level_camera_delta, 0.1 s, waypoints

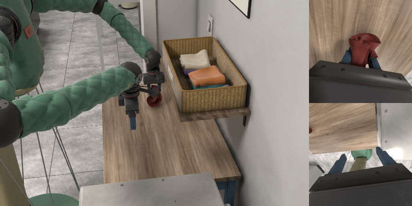R -110 779 1192, -3 97 25, 12 25 -96, 90. L -35 1030 1794, 0 100 -3, -99 0 -14, 41. Base. Camera 1871, -2 52 86, 100 3 0

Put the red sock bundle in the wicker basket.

R500500500500500500500 L494465503501500500499 B500500500
